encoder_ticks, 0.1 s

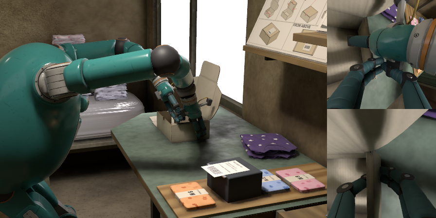R joints 122 60 -104 101 -97 53 -18, 589 -133 28, 32 9 -94, 0 -100 -10, 3, tips 0 -18 143, 12 2 144, -12 2 145. L joints 114 43 -81 105 -107 44 -2, 511 -127 103, 27 -61 -74, -23 -79 57, 0, tips 0 6 145, 12 -2 146, -12 -3 146. Torso joints 391. Base. Camera -38 -1553 571, 31 91 -27, 95 -32 0
3436,2732,861,3201,947,2655,1848,3,0,-18,143,12,2,144,-12,2,145,3340,2542,1125,3245,831,2553,2020,0,0,6,145,12,-2,146,-12,-3,146,391,0,0,2048

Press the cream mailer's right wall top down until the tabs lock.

3436,2733,861,3202,947,2654,1847,0,0,6,131,12,-19,131,-12,-21,131,3327,2532,1125,3200,903,2549,1959,0,0,5,144,12,-1,145,-12,-1,145,391,0,0,2048
